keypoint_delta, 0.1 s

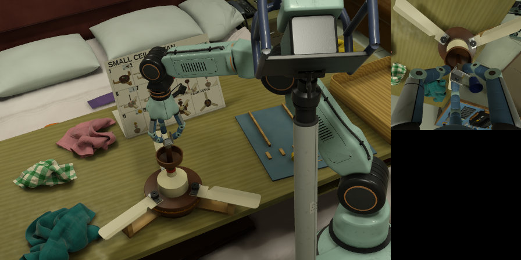R -145 1008 1156, 1 100 0, 35 0 -94, 28, tips 0 -20 144, 21 11 145, -20 10 145. Base. Camera 1290, -4 65 76, 100 6 0

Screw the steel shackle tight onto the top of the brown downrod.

R501500501509500485490500514t500502499i491496496m509496497 B500500500
